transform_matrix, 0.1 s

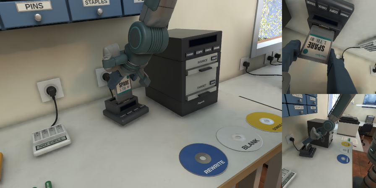R 737 259 134, 75 16 -64, -21 98 0, 76. Camera 140 475 359, 81 -44 -40, -51 -86 -9
matrix: -0.630 -0.210 0.748 0.737 -0.135 0.978 0.160 0.259 -0.765 0.000 -0.644 0.134; gripper: 0.076

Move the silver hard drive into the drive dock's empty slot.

matrix: -0.630 -0.210 0.748 0.736 -0.136 0.978 0.160 0.258 -0.765 -0.001 -0.644 0.129; gripper: 0.050
